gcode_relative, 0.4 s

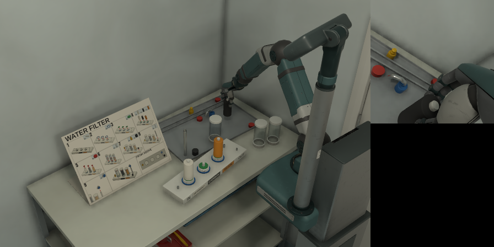R 672 -126 119, 0 0 -100, 97 -23 0, 32, tips 15 22 124, 24 70 125, 6 69 125. Base. Camera -696 1084 1378, 65 -46 -61, -58 -81 -1

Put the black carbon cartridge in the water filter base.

G91 G1 X-19.4 Y26.1 Z81.4 A0.1 B-0.2 C2.0 S17.2
